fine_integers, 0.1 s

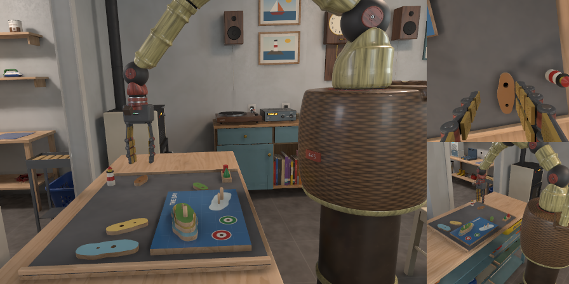R 641 -345 106, 2 4 -100, 87 -49 0, 53. Base. Camera 789 677 368, -37 -91 -21, -92 38 -3
64114,-34490,10647,-26875,-15789,-574,5283,0,0,0

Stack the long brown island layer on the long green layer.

64333,-37191,10667,-27013,-15663,-465,5283,3,0,-1
